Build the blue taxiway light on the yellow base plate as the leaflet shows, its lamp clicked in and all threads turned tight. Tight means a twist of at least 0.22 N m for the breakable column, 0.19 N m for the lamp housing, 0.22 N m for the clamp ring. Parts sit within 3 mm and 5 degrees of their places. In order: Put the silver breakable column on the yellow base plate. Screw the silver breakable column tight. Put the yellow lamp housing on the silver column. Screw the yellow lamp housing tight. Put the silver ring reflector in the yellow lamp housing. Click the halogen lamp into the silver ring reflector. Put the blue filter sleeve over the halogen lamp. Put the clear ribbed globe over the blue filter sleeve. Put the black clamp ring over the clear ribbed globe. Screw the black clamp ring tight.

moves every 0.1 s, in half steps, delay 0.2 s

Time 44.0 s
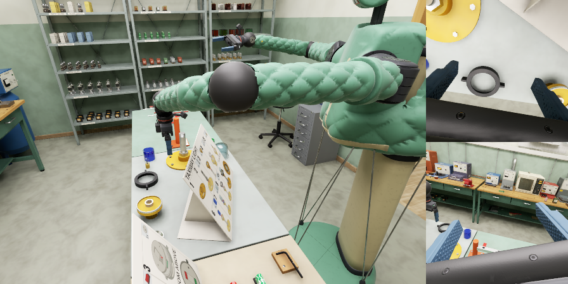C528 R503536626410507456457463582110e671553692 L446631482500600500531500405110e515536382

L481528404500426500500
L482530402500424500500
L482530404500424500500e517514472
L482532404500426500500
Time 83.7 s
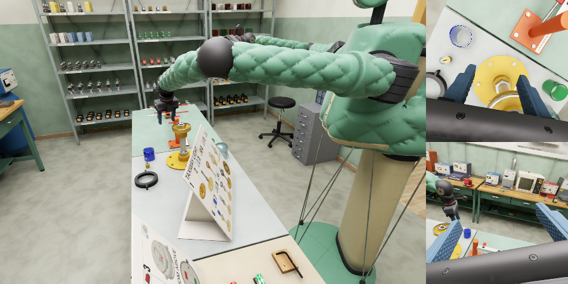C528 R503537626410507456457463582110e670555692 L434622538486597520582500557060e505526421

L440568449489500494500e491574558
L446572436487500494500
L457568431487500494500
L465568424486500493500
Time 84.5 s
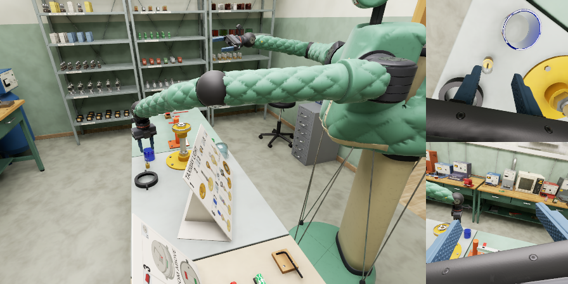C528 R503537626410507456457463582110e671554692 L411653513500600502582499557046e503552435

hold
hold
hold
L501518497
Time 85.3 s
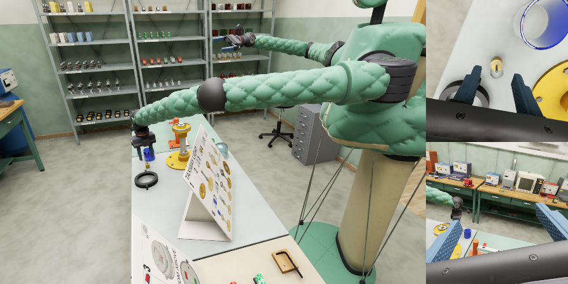C528 R503536626410507456457463582110e670554692 L410662511500600500582500557046e503558437

L504522498
hold
L504500498
L504496498500500500467
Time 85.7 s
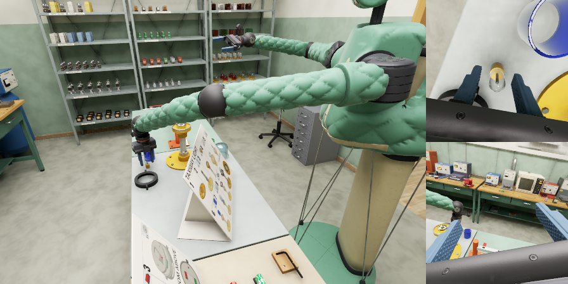C528 R503536626410507456457463582110e671554692 L410668511500600500582500557046e504561438

hold
L501498497
hold
hold
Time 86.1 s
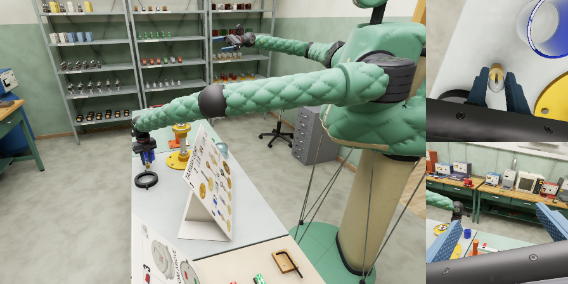C528 R503536626410507456457463582110e671554692 L410667511500600500582500557020e504562439

hold
L504464498500500500492
L506426500
L512400502e497448497
L520394502e498442494
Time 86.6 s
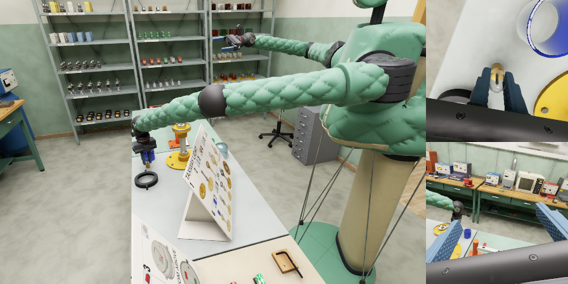C528 R503537626410507456457463582110e670554692 L411665511500600500582500557020e503560438

L529390508
L537396511
L545402514
L552406518
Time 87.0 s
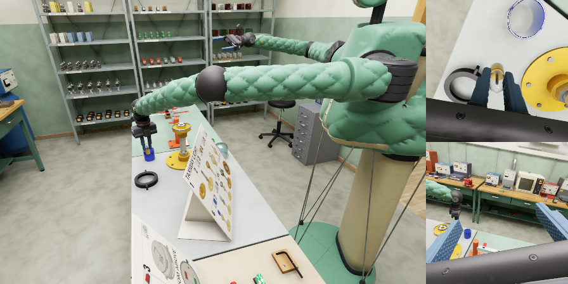C528 R504536626410507456457463582110e671553692 L414644513499600500582501557020e503544431

L558412520
L565418523e507450497
L573422524
L578430527
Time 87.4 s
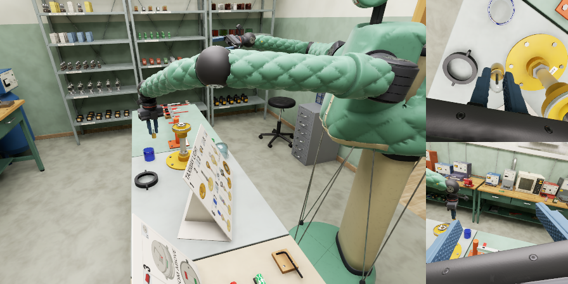C528 R503536626410507456457463582110e671554692 L426622517499600500582501557019e505526423

L584438533
L589450533
L583478529
L573506524e499496518
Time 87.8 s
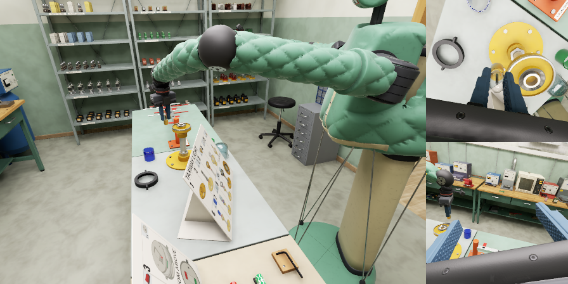C528 R503536626410507456457463582110e670554692 L441609523499600500583501556019e507517420

L547528515
L519530505
L506518498
L503504497
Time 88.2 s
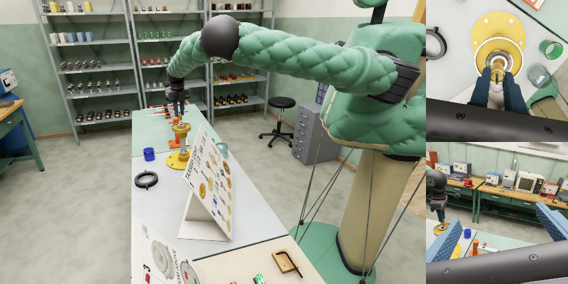C528 R504536626410507456457463582110e670555692 L456609529499600500582501557019e508513420

hold
hold
L502500499
L502506499
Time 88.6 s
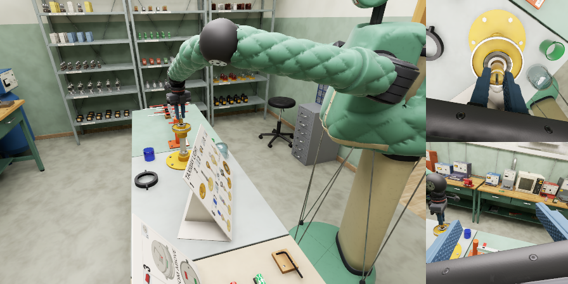C528 R503536626410507456457463582110e670554692 L456612529500600500582500557019e508514420

L501512497
L501512497
L501510497
L503508497
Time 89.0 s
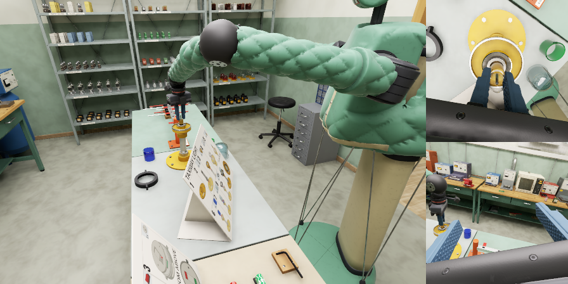C528 R503536626410507456457463582110e670554692 L456614529500600500582500557019e508515420

L503506497
hold
hold
hold
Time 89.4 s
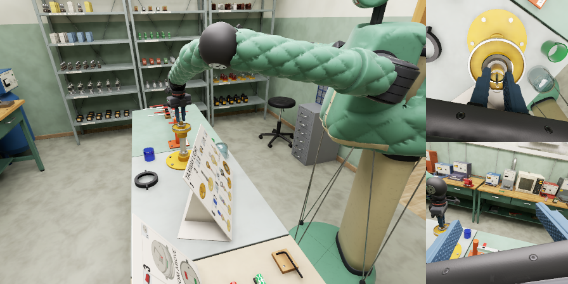C528 R503536626410507456457463582110e670554692 L456616529500600500582500557019e507517420

L501508497
L501516497
L504520498
L502520499
L501522497
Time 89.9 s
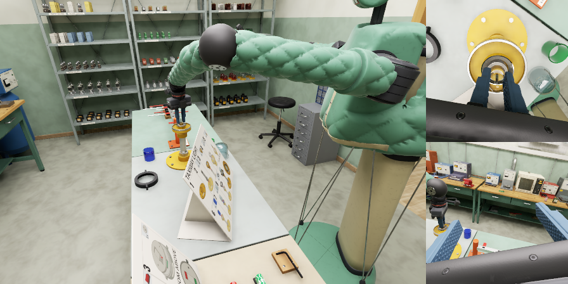C528 R504536626410507456457463582110e670554692 L456618529500600500582500557019e507518420

hold
hold
hold
L501512497
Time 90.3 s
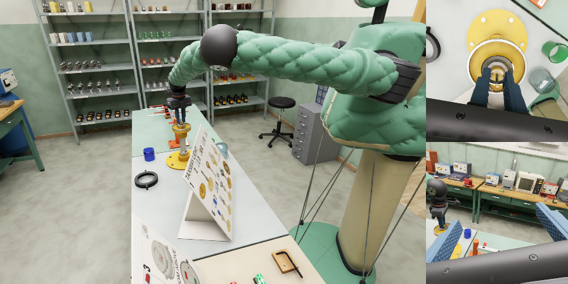C528 R504536626410507456457463582110e670556692 L456618529500600500582500557019e507518421

L501504497
L501496497
L504492498
L502490499
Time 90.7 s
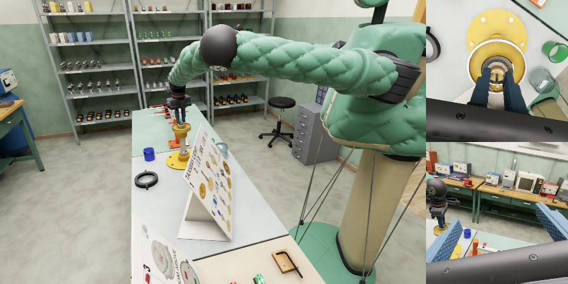C528 R503537626410507457457463582110e670556692 L456618529500600500582500557019e507518420

hold
hold
hold
L501492497500500500522
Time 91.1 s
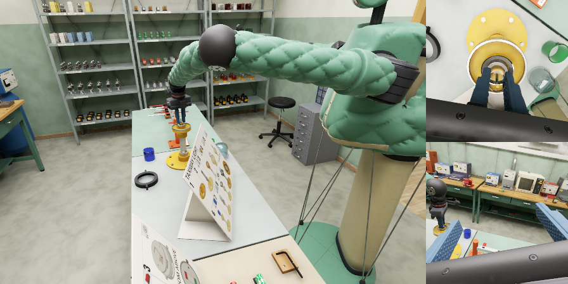C528 R503536626410507456457463582110e670554692 L456618529500600500582500557019e507518420

L501494497
L502496499
hold
hold
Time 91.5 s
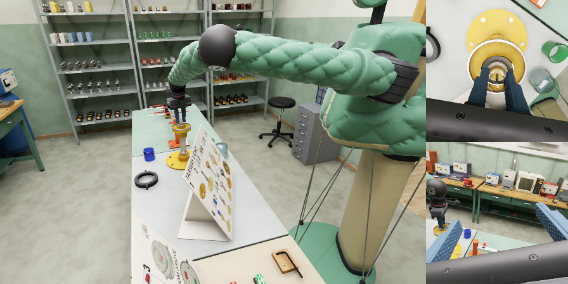C528 R503536626410507456457463582110e670554692 L456618529500600500582500557034e507518420

hold
hold
hold
L503466497e501490513
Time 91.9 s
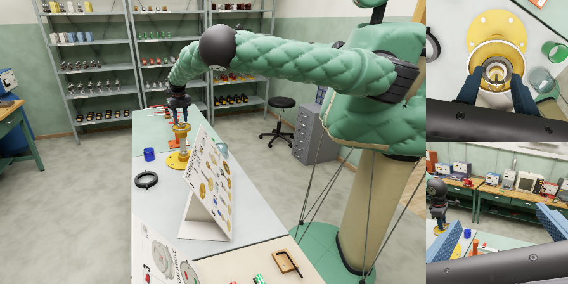C528 R503536626410507456457463582110e670554692 L456618529500600500582500557041e507518420

L498436496503498501540e505476507
L478424500507498506540
L455442501513498510540
L432484502516498513534
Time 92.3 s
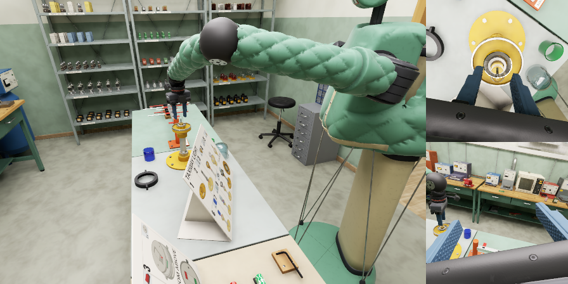C528 R503536626410507456457463582110e670554692 L455610529499600501582500557042e508514419

L418532501517498515500
L417560503519498514500
L422566504519496514500
L428570503519496516500e484572519
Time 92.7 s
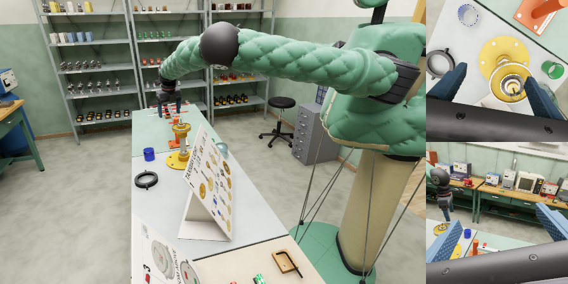C528 R504536626410507456457463582110e670555692 L440610530490599512581501558086e508517417

L432570504519498516500e487572520
L434572503519498516500
L439578503519498516500
L441584503519498516500
